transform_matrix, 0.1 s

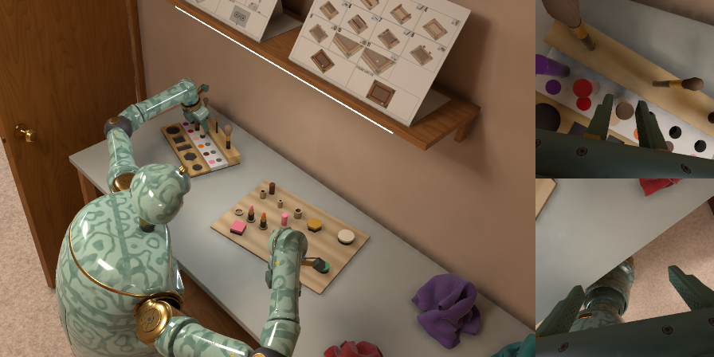R 417 -232 199, 0 0 -100, 0 -100 0, 110. L 447 706 75, 31 15 -94, 43 -90 0, 30. Base. Camera 25 -1054 1413, 28 70 -66, 94 -33 5
right matrix: 1.000 0.001 -0.002 0.417 0.001 -1.000 0.000 -0.232 -0.002 0.000 -1.000 0.199; gripper: 0.110
left matrix: 0.847 0.433 0.308 0.447 0.406 -0.902 0.149 0.706 0.342 -0.001 -0.940 0.075; gripper: 0.030
base: 0.000 0.000 0.000

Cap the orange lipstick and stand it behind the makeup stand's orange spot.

left matrix: 0.847 0.432 0.308 0.447 0.406 -0.902 0.148 0.704 0.342 0.000 -0.940 0.114
